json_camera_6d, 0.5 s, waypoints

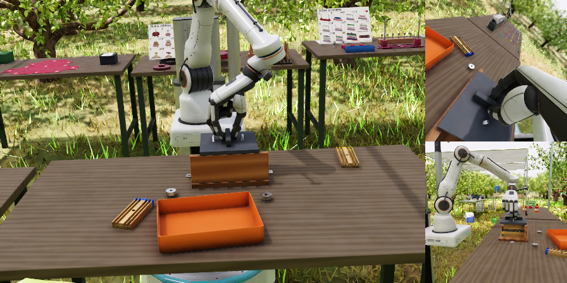R 50 -25 1597, 4 94 34, -100 4 1, 10, tips 22 52 177, 34 83 179, 9 84 178, -14 57 90, -30 56 81. Base. Camera 667, -5 -94 -34
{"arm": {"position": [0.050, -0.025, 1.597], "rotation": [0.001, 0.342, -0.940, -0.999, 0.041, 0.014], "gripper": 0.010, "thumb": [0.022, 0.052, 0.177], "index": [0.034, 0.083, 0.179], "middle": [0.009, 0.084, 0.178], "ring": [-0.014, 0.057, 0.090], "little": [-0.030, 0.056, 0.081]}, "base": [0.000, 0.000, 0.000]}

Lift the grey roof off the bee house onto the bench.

{"arm": {"position": [0.049, -0.054, 1.587], "rotation": [0.001, 0.342, -0.940, -0.999, 0.042, 0.014], "gripper": 0.000, "thumb": [0.024, 0.078, 0.167], "index": [0.031, 0.068, 0.172], "middle": [0.008, 0.071, 0.172], "ring": [-0.014, 0.058, 0.084], "little": [-0.029, 0.058, 0.076]}, "base": [0.000, 0.000, 0.000]}
